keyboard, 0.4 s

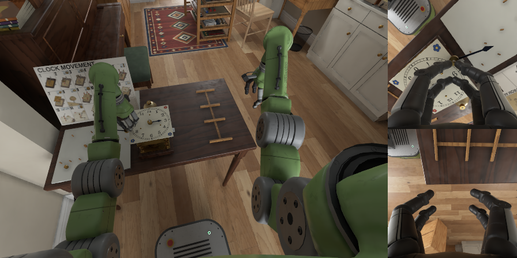R 270 537 536, 0 100 0, -22 0 98, 70, tips 19 -43 147, 18 43 147, -18 43 147, -18 -43 147. L -278 586 425, 0 100 -1, -89 0 45, 3, tips 19 11 146, 18 -8 147, -18 -5 146, -18 7 146. Base. Camera 750, 0 82 57, 100 0 0

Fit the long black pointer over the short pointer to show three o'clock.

R> x1 L> d67 r16 w22 e41 x3
